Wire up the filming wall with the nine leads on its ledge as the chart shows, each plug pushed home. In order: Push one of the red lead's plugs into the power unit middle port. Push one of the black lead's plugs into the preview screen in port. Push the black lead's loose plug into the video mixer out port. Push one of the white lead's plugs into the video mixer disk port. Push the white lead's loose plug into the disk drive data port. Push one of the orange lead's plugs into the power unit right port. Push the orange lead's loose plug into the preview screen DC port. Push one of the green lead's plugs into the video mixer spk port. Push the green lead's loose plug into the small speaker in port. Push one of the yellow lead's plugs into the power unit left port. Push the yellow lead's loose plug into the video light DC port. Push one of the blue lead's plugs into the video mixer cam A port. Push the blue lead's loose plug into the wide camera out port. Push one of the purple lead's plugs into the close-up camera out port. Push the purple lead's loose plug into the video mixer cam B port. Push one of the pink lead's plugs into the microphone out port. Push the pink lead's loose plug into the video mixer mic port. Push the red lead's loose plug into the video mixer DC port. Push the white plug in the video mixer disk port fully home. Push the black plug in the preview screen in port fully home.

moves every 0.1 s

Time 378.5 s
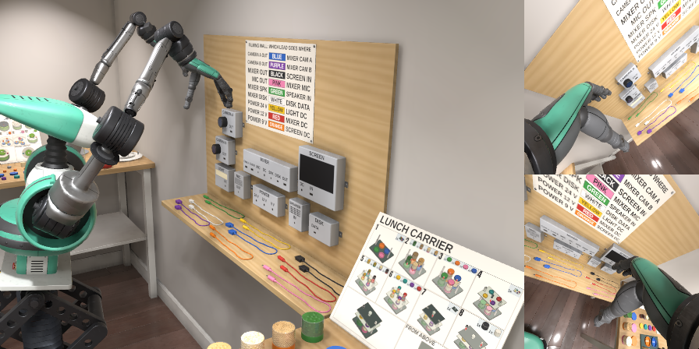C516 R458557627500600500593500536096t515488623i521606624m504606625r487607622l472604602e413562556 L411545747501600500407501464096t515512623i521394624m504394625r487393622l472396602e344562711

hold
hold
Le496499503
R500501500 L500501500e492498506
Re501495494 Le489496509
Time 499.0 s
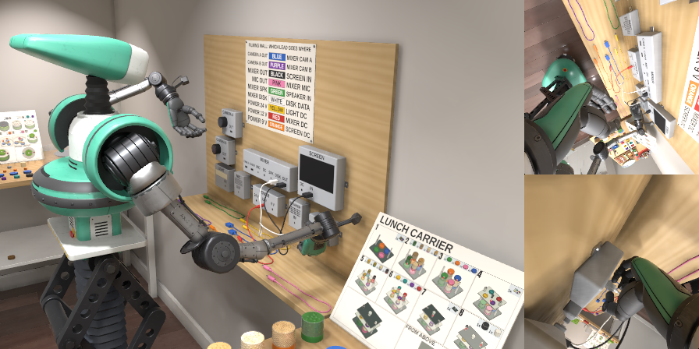C516 R532656628466500594515599505009t517530607i518565608m507543574r490541565l478540558e470631538 L448582684578520441505404473020t515471624i521436625m504435625r488435622l472433609e333578690

R499500498l501499502
R498500491
R495500482500499499500
R490500475501496495500
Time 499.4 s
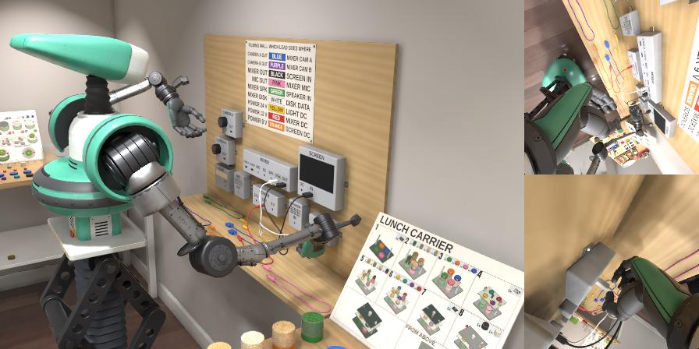C516 R530656623465501594516599505009t517530607i518565608m507543574r490541566l479539560e469632535 L448582684578520441505404473020t515471624i521436625m504435625r488435622l472433609e333578690

R485500472501492491500
R483498472502490488500
R483496475502490488500
R484492481501490488500
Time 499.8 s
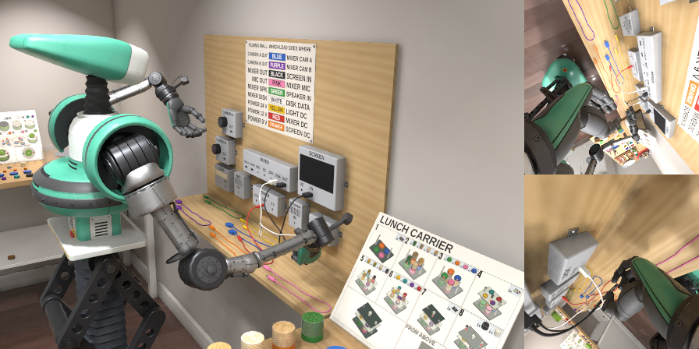C516 R524656613455505589529595510009t517530607i518565608m507543574r490541566l479539560e464635525 L448581684578520441505404473020t515471624i521436625m504435625r488435622l472433609e333578690

R486488488501490489500
R488484494501491490500
R491481497501492490500
R492479500500493490500
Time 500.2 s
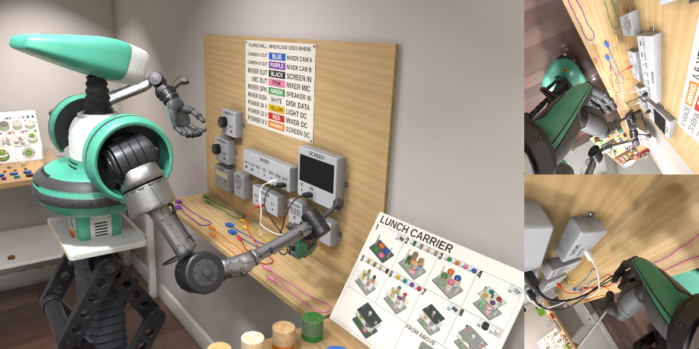C516 R518648609444512582544588517009t517530607i518565608m507543574r490541566l479539560e463635520 L448581684578520441505404473020t515471624i521436625m504435625r488435622l472433609e333578690

R492478503500493491500
R493478504500493491500
R493477504500493491500
R493477505500493491500
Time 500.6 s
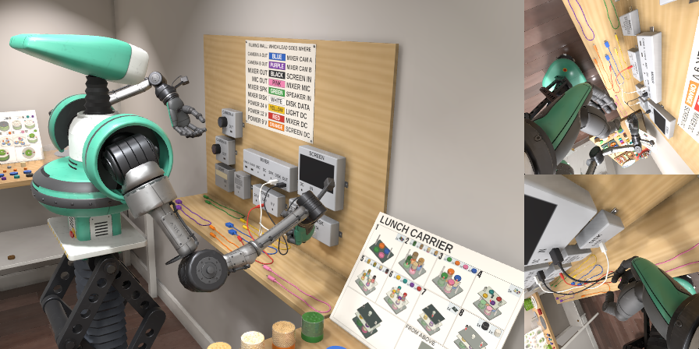C516 R515639610439520576554582521009t517530607i518565608m507543574r490541566l479539560e465634519 L448582684578520441505404473020t515471624i521436625m504435625r488435622l472433609e333578690

R493477505500494491500
R493477504500494491500
R493476504500494491500
R493476505500494491500
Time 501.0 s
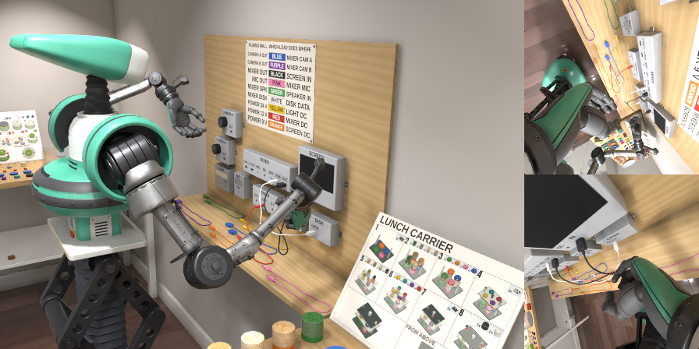C516 R512631611436528572561575526009t517530607i518565608m507543574r490541566l479539560e468632519 L448581684578520441505404473020t515471624i521436625m504435625r488435622l472433609e333578690

R493477505500494491500
R493477504499494490500
R494479504499495491500
R496486502500497495500
